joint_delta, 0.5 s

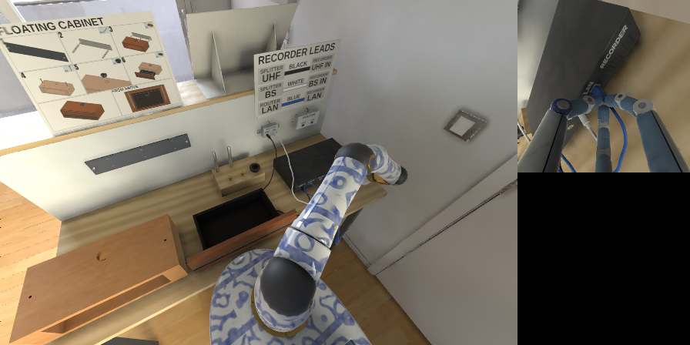R joints 66 70 -31 70 -92 -68 -126, 304 -595 833, 70 -9 -71, -71 6 -70, 6, tips 0 -12 145, 10 5 144, -10 5 144. Torso joints 545. Base. Camera 5 107 1567, 55 -37 -75, -55 -83 0

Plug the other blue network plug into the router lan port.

R500499500501499499500521t500490502i509506503m492506503 B500500500
